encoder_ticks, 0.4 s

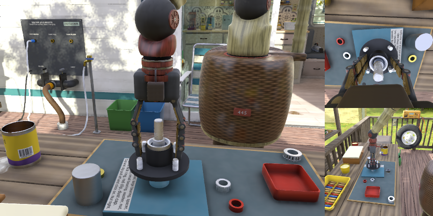R joints 17 31 33 77 0 38 -29, 634 -185 115, 0 0 -100, 21 -98 0, 77. Torso joints 265. Camera 1137 -26 400, -90 -27 -34, -28 96 -1
2243,2404,2419,2929,2050,2485,1714,77,265

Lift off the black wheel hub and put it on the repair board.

2243,2407,2420,2928,2050,2482,1714,50,265
